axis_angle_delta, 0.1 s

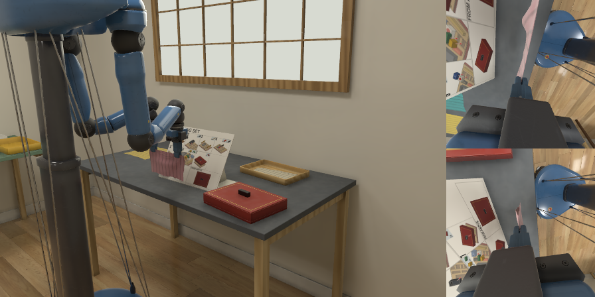R 399 -88 196, 0 1 -100, -100 0 0, 2. L 399 88 197, -1 -1 -100, -100 0 1, 2. Base. Camera -738 -1371 654, 73 64 -25, 66 -75 -2

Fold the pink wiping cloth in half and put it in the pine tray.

right position: 0.0 0.0 -0.1; rotation: -0.98 0.00 0.21 0.2; gripper: 0.0
left position: 0.1 0.1 -0.1; rotation: 0.93 -0.30 0.20 0.1; gripper: 0.0
base: -0.2 -5.6 0.3
